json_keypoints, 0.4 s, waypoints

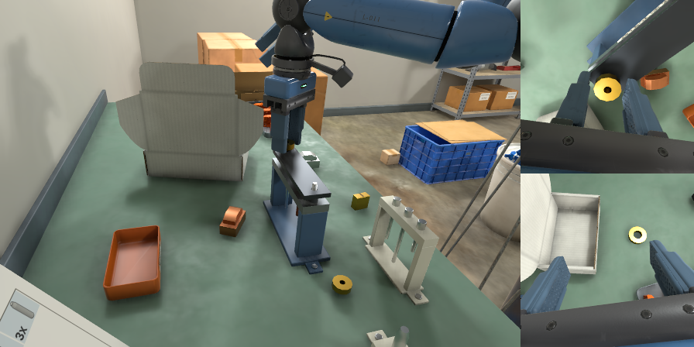R 608 -298 267, 72 -6 -69, 8 -98 17, 94. L 572 -27 152, 0 0 -100, 63 78 0, 40. Base. Camera 646 540 399, -4 -87 -49, -100 3 3
{"right": {"points": [521.6, -290.6, 349.9, 603.3, -242.4, 256.9, 612.4, -354.3, 276.8]}, "left": {"points": [572.4, -27.2, 272.3, 591.0, -4.1, 152.2, 553.7, -50.4, 152.3]}, "base": [0.0, 0.0, 0.000]}

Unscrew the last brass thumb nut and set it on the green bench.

{"right": {"points": [521.5, -290.6, 350.0, 603.3, -242.4, 257.0, 612.3, -354.3, 276.9]}, "left": {"points": [572.2, -26.9, 271.9, 601.7, -26.3, 151.9, 542.3, -27.6, 152.0]}}
